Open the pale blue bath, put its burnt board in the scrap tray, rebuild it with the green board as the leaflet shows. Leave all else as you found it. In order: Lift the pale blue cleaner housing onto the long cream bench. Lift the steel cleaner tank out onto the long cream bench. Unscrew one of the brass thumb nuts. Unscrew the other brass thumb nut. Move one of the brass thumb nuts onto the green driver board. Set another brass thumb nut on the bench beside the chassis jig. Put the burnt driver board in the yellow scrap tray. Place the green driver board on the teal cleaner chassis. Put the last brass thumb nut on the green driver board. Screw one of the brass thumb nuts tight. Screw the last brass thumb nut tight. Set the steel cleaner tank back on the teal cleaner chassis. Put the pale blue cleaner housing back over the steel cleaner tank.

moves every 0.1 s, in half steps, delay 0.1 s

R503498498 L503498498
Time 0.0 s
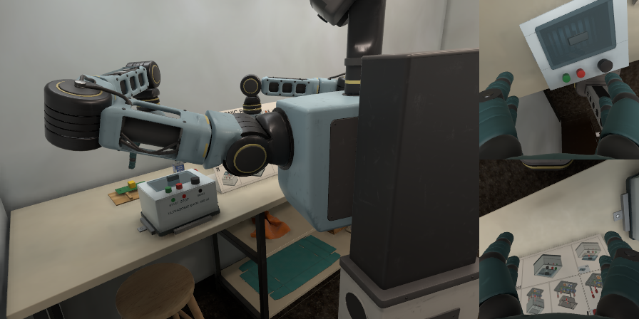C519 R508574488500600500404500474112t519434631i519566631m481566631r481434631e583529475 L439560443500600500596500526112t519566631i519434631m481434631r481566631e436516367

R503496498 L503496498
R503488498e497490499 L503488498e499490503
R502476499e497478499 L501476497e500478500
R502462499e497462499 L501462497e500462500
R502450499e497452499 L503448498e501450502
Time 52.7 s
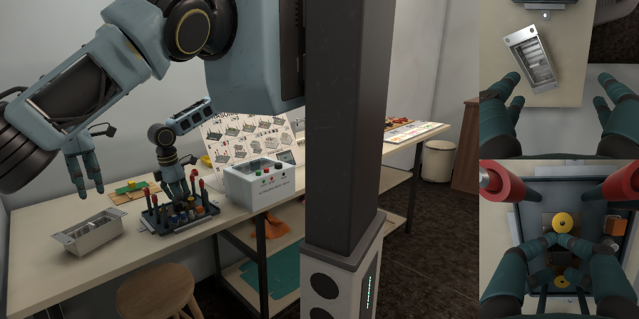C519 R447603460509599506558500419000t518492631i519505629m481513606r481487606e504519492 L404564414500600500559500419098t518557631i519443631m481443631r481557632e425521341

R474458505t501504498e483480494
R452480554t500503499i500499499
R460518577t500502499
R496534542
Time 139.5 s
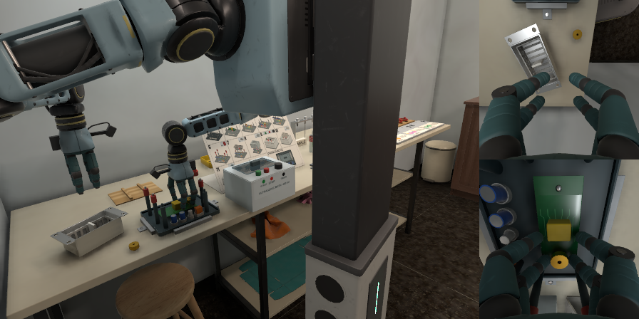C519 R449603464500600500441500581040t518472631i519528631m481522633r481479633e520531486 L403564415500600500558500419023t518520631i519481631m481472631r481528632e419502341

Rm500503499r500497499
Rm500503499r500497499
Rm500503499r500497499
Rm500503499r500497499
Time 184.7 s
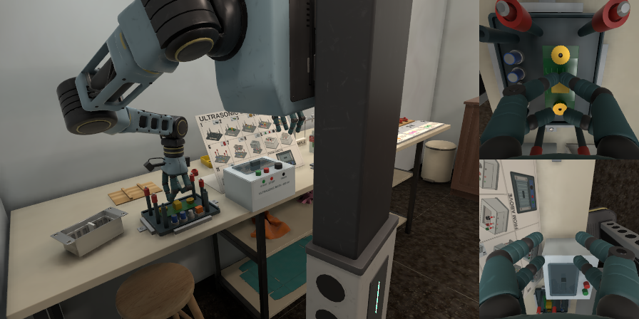C519 R541562514500600500559500419040t518472631i519529631m481528631r481472631e611479500 L444598459492599494442500581000t519507630i519493630m481487606r481513606e425516395

L470520518
L446538532
L465538509e512506514
L506522470
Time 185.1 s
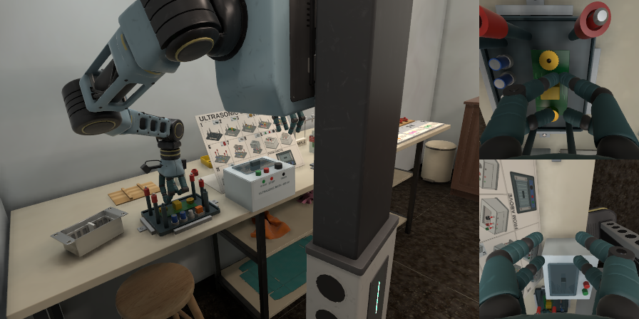C519 R541562513500600500559500419040t518472631i519529631m481528631r481472631e611479500 L439601462492599494442501581000t519507630i519493630m481487606r481513606e427517396

L540508433
L551498424
L534476466
L505458524t500495498
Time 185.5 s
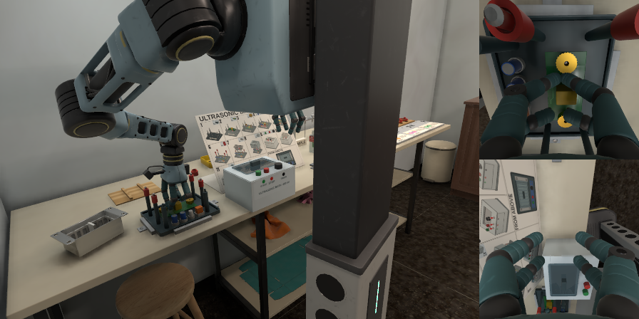C519 R541562514500600499559500419040t518472631i519529631m481528631r481472631e611479500 L444603455491599494442500581000t519508631i519495629m481487606r481513606e425517392

L464480562
L440518562t500498499
L463534520
L504524472
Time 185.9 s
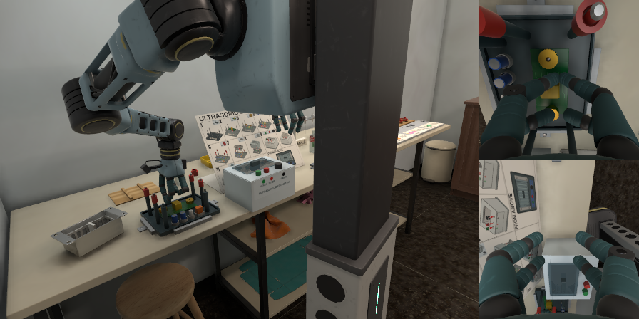C519 R541562514500600500559500419040t518472631i519529631m481528631r481472631e611479500 L439601462492599493442501581000t519507630i519494630m481487606r481513606e426516397

L540510430
L549498423
L533474468t500497499
L505458527t500494498
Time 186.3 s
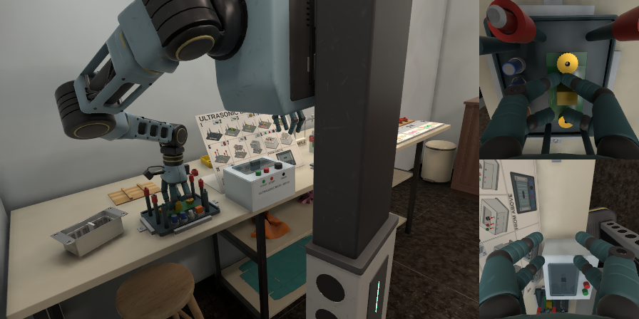C519 R541562513500600500559500419040t518472631i519529631m481528631r481472631e611479500 L445602454491599494442500581000t519508631i519494629m481487606r481513606e424518391

L464480565t500496499
L440520562t500498499
L462534517e512504516
L504524469
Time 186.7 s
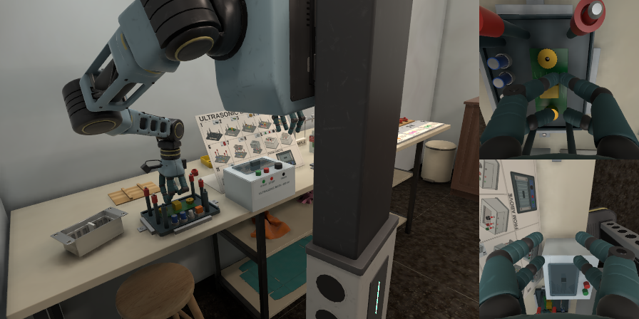C519 R541562514500600499559500419040t518472631i519529631m481528631r481472631e611479500 L438602463492599493442501581000t519507630i519493630m481487606r481513606e427517397

L540510430
L549498423
L533476468t500497499
L505458527t500495499
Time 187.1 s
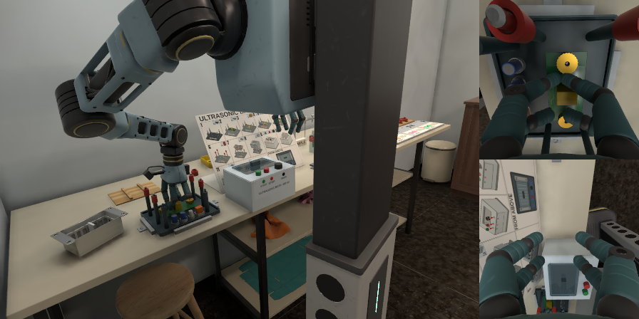C519 R541562513500600500559500419040t518472631i519529631m481528631r481472631e611479500 L445602454491599494442500581000t518508630i519494629m481487606r481513606e424517391

L464480565
L440518562t500497499
L462534517t500498499
L504524469t500499499
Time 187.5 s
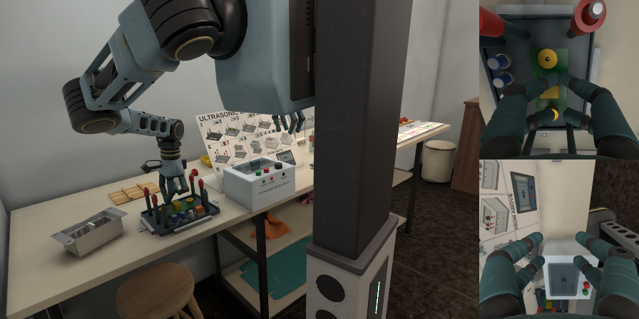C519 R541562514500600500559500419040t518472631i519529631m481528631r481472631e611479500 L439601463492599493442501581000t518506631i519493630m481487606r481513606e427516397

L540510430
L549498423
L533476468
L505458527t501494498
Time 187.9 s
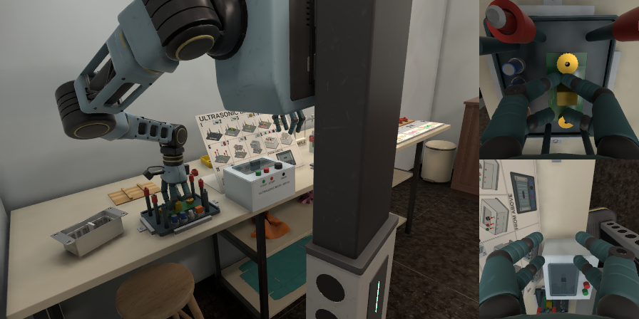C519 R541562514500600500559500419040t518472631i519529631m481528631r481472631e611479500 L444603454491599494442500581000t518508631i519495629m481487606r481513606e425518392

L464480565t501496499
L440518562t500497499
L464534518t500499499
L504524469e494504483
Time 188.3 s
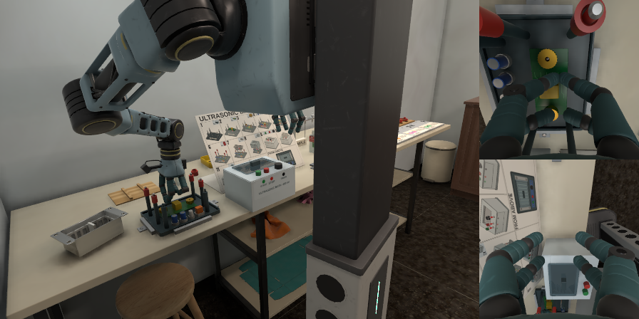C519 R541562514500600500559500419040t518472631i519529631m481528631r481472631e611479500 L439601463492599493442501581000t519507631i519493630m481487606r481513606e427517397

L540510430e478500458
L549496423
L533476468t500497499
L505458527t500494499
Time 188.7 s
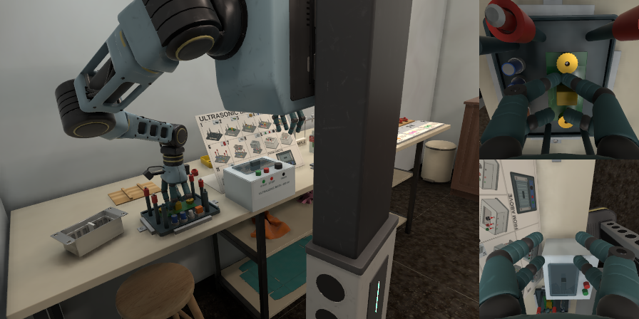C519 R541562514500600500559500419040t518472631i519529631m481528631r481472631e611479500 L444603455491599494442500581000t518509631i519495629m481487606r481513606e425517392

L464482562t500495499
L440518562t500497499
L464532518t500499499
L504524469
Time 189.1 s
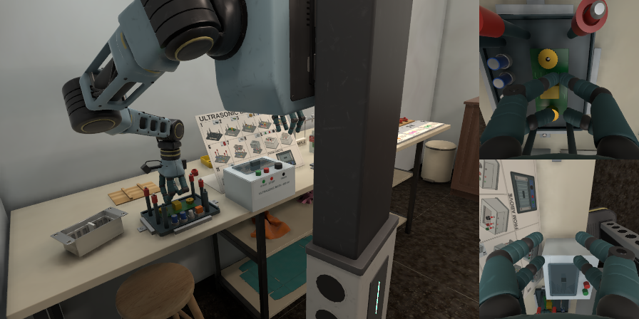C519 R541562514500600500559500419040t518472631i519529631m481528631r481472631e611479500 L439602462492599493442501581000t518506631i519493630m481487606r481513606e427516397

L540510430
L549498423
L530480465
L506462520t501495498
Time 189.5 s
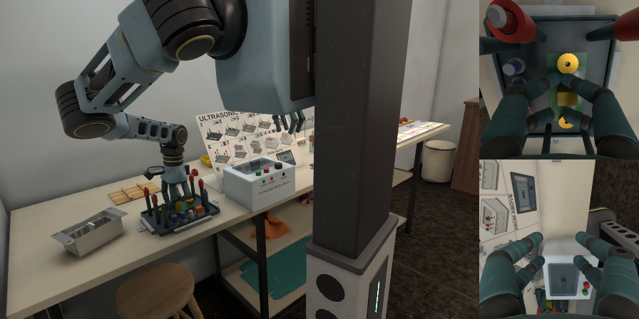C519 R541562513500600500559500419040t518472631i519529631m481528631r481472631e611479500 L445603454491599494442500581000t518508631i519494629m481487606r481513606e424518391

L493462543
L496474534t500497499
Lt500498500
hold
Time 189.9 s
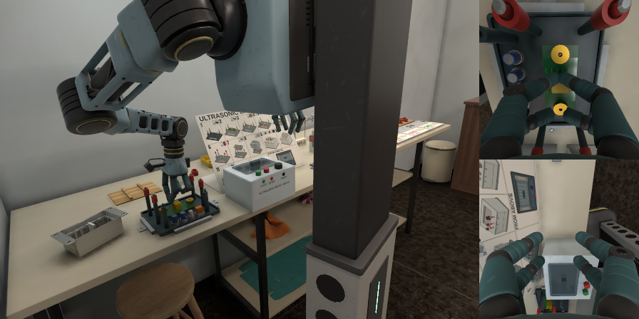C519 R541562514500600499559500419040t518472631i519529631m481528631r481472631e611479500 L444598460492599494442500581000t519507630i519494630m481487606r481513606e425516395

hold
hold
L467522516500498500500
L444542525500496500500
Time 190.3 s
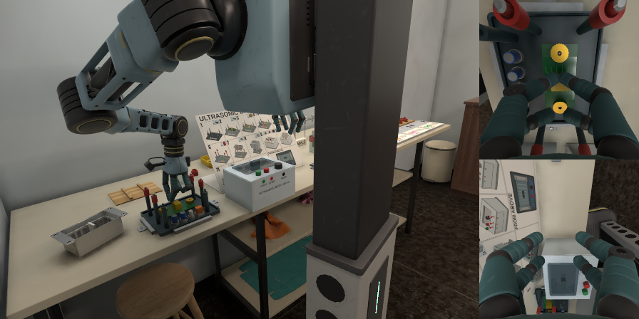C519 R541562513500600500559500419040t518472631i519529631m481528631r481472631e611479500 L443598460492599494442500581000t519507631i519493630m481487606r481513606e426516395

L463540504
L506524467
L540510433e480502460
L551498424t500498499
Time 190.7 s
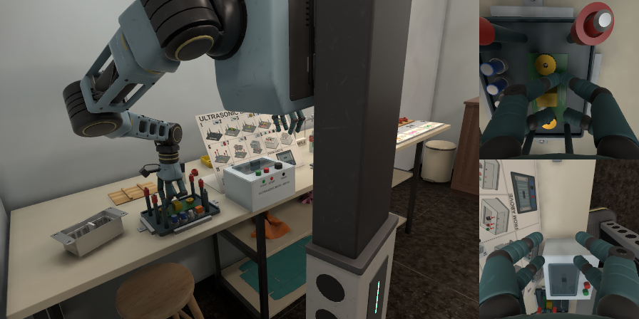C519 R541562514500600499559499419040t518472631i519529631m481528631r481472631e611479500 L440603460492599494441500580000t519508631i519497628m481487606r481513606e427518396

L531476466i500498501
L505458524t500494497
L464480562t500496498
L442518560t500498499
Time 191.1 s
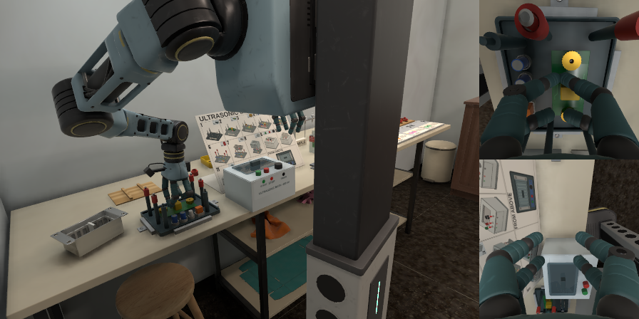C519 R541562513500600500559500419040t518472631i519529631m481528631r481472631e611479500 L444600456492599494440500580000t518507631i519494630m481487606r481513606e424517392

L464534518
L506524470
L538510432
L549498423
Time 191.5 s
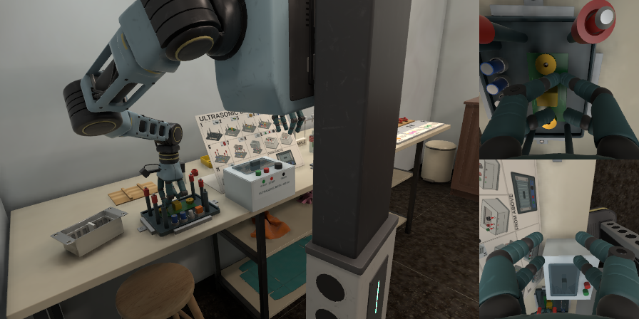C519 R541562514500600499559499419040t518472631i519529631m481528631r481472631e611479500 L440603460492599494440500580000t518508631i519496629m481487606r481513606e427517396

L531476466
L504458525t501494498
L463480564t501497499
L440518562t500498499
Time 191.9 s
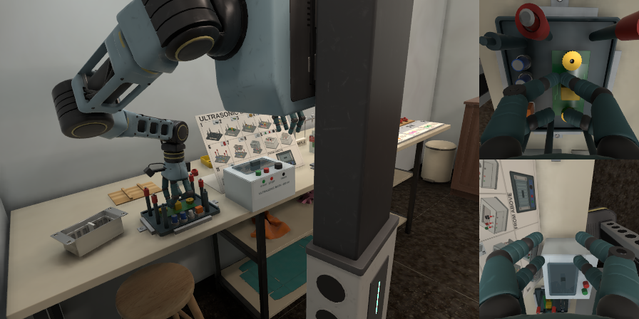C519 R541562513500600500559500419040t518472631i519529631m481528631r481472631e611479500 L444600457492599494440500580000t519507631i519493630m481487606r481513606e425517392

L464534518
L506524470i500502499e494504483
L540510430
L549498423
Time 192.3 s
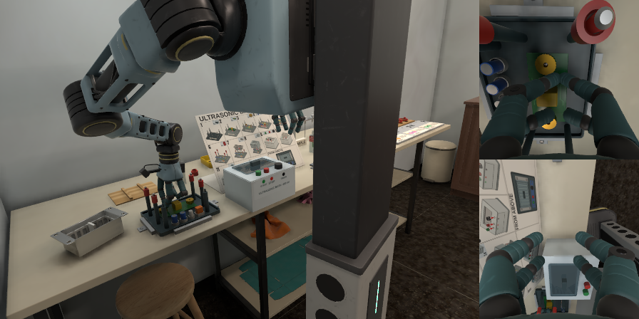C519 R541562514500600499559500419040t518472631i519529631m481528631r481472631e611479500 L441603459492599494441500580000t518508631i519497628m481487606r481513606e426517394

L533476465t500497499i500498501
L504458525t501494498
L464480562i500501500
L442520560t500498499
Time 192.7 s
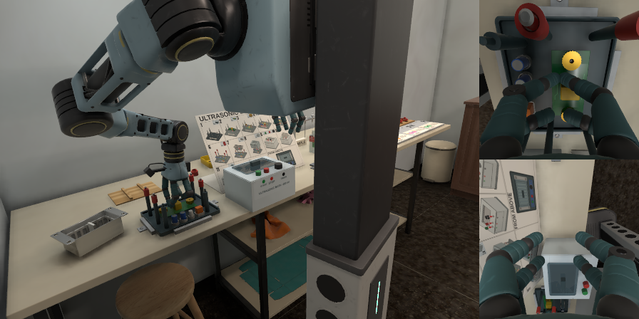C519 R541562513500600500559500419040t518472631i519529631m481528631r481472631e611479500 L443599458492599494440500580000t519506630i519493630m481487606r481513606e425516394

L464534518
L506524470
L538510432
L549498423i500502499
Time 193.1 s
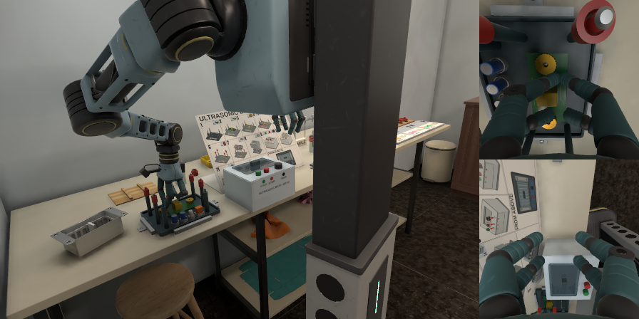C519 R541562514500600499559499419040t518472631i519529631m481528631r481472631e611479500 L440603460492599494440500580000t518508631i519496629m481487606r481513606e427518396

L531476466t500497499i500499501
L504458525t501494498
L464480562t501496499
L440520562t500498499
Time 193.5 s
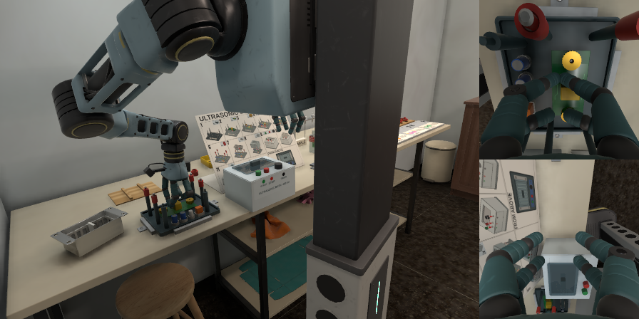C519 R541562513500600500559500419040t518472631i519529631m481528631r481472631e611479500 L444600457492599494440500580000t519507630i519494630m481487606r481513606e425517392

L464534518i500502499
L506524470e494504483
L540510430
L549498423
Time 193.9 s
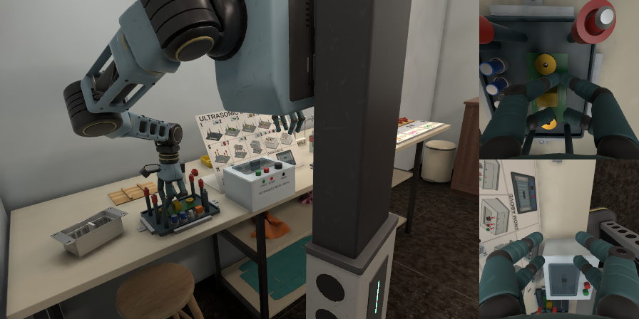C519 R541562514500600499559499419040t518472631i519529631m481528631r481472631e611479500 L440603460492599494440500580000t518508631i519496629m481487606r481513606e427518396

L533476465i500498501
L504458525t501494498
L464480562
L440520562t500497499
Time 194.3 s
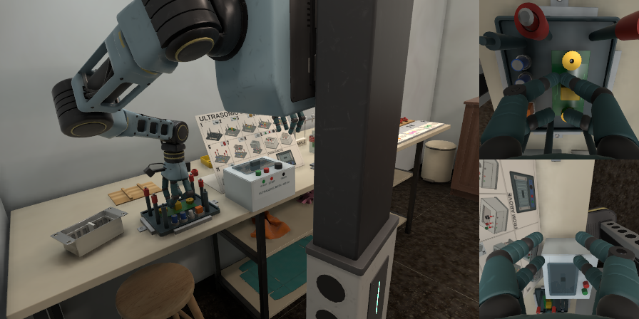C519 R541562513500600500559500419040t518472631i519529631m481528631r481472631e611479500 L444600456492599494440500580000t519507630i519493630m481487606r481513606e424517392

L464534518t500499500i500502499
L506524470
L540510430
L549498423i500502499
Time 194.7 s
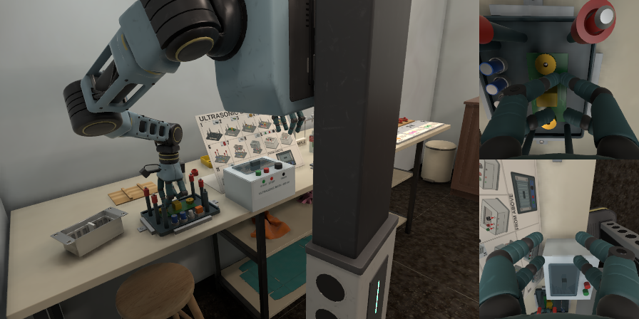C519 R541562514500600499559499419040t518472631i519529631m481528631r481472631e611479500 L440603460492599494440500580000t519508631i519496629m481487606r481513606e427518396

L530478465i500499501
L506458520t501494497
L493458543t500497498
Lt500498499
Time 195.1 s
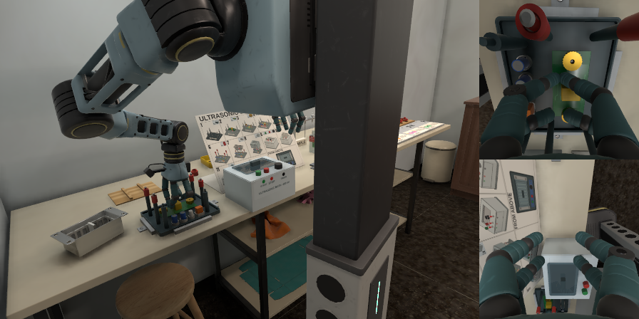C519 R541562513500600500559500419040t518472631i519529631m481528631r481472631e611479500 L444600456492599494440500580000t519507630i519494630m481487606r481513606e424517392

Li500502499
hold
hold
L500498497
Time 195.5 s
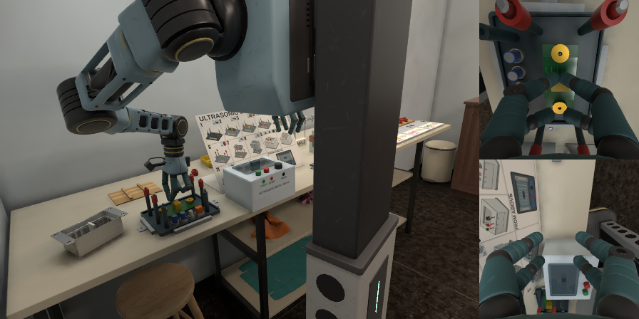C519 R541562513500600500559500419040t518472631i519529631m481528631r481472631e611479500 L444598459492599494440500580000t519507631i519494630m481487606r481513606e425516395

L483512509
L453536527
L453544519
L487534485e503506497
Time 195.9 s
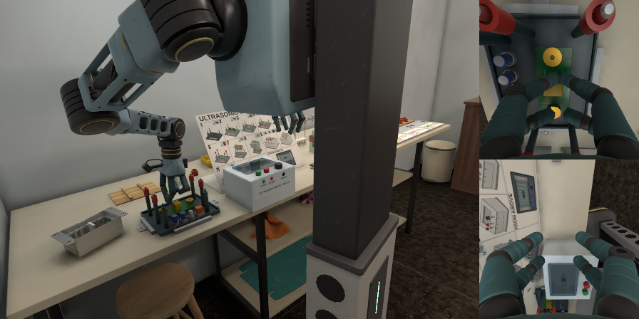C519 R541562514500600500559500419040t518472631i519529631m481528631r481472631e611479500 L439602462492599493440501580000t519507631i519494630m481487606r481513606e427517397

L526516448
L549504423
L544488440
L521462498i500498501
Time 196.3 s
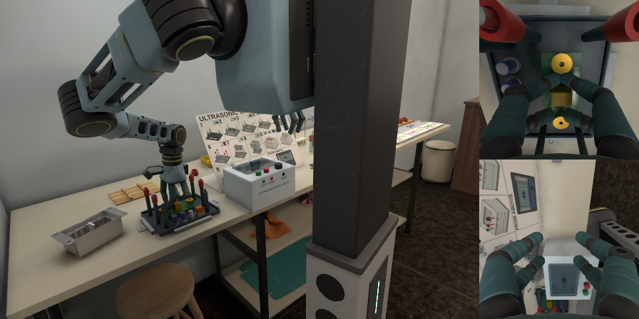C519 R541562514500600499559500419040t518472631i519529631m481528631r481472631e611479500 L444603454491599494441500580000t518508631i519495629m481487606r481513606e425517391

L484466547t501494497i500501500
L446502567t500497499
L448530542t500498499i500502499
L484530494
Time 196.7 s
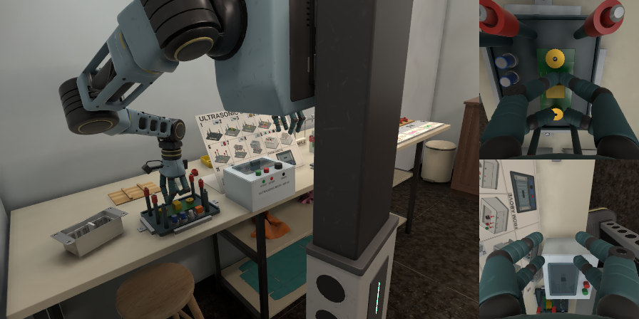C519 R541562513500600500559500419040t518472631i519529631m481528631r481472631e611479500 L440601461492599493440501580000t519507630i519493630m481487606r481513606e426516396

L525516449
L549504420
L544488440
L521462498i500499501
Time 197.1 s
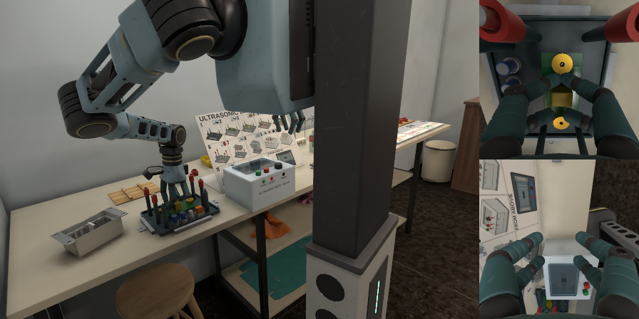C519 R541562514500600500559500419040t518472631i519529631m481528631r481472631e611479500 L443604456492599494441500581000t518509631i519495629m481487606r481513606e426518393

L482466549t501494498
L445502569t500497499
L448530542t500498499i500502499
L486530492
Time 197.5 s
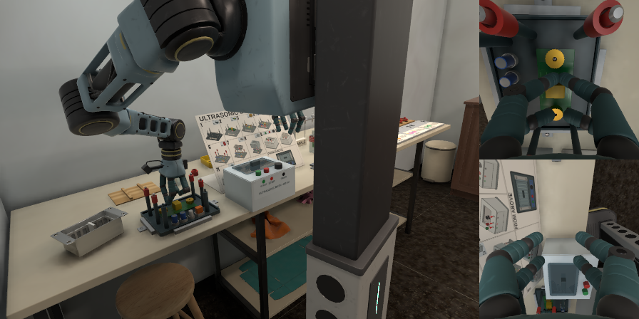C519 R541562514500600500559500419040t518472631i519529631m481528631r481472631e611479500 L439602462492599493440501580000t519506630i519493630m481487606r481513606e427517397

L526516448e486502468
L549504420
L543488442t500497499
L521462498t500496499i500499501
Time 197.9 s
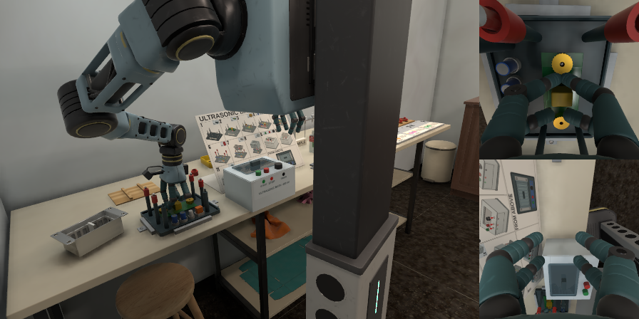C519 R541562514500600500559500419040t518472631i519529631m481528631r481472631e611479500 L444603454491599494441500580000t518508631i519495629m481487606r481513606e425518391

L484466547t501494498
L446502567t500497499
L448530542t500498499i500502499
L484530494
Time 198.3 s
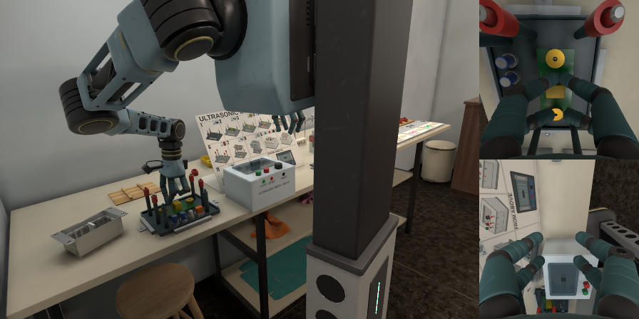C519 R541562514500600500559500419040t518472631i519529631m481528631r481472631e611479500 L440601461492599493440501580000t519506630i519493630m481487606r481513606e426516396

L525516449
L549504420t500499499
L544488440
L521462498t500496499i500499501
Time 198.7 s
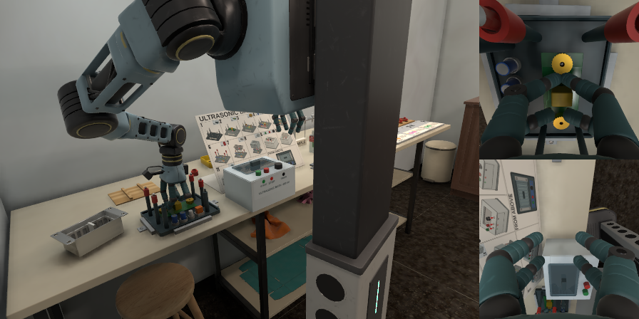C519 R541562514500600500559500419040t518472631i519529631m481528631r481472631e611479500 L444603454492599494441500580000t518508631i519495629m481487606r481513606e425518391

L482466549t501494498
L445502569t500497499i500501500
L448530542i500502499
L486530492
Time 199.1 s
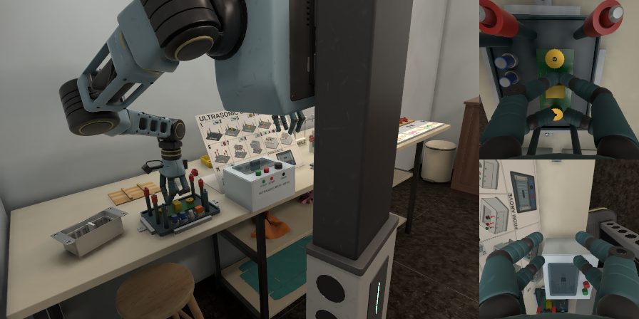C519 R541562514500600500559500419040t518472631i519529631m481528631r481472631e611479500 L439602462492599493440501580000t518507630i519493630m481487606r481513606e427517397

L526516448t500499500e485502469
L549506420
L544488440t500497499
L520464496i500497502
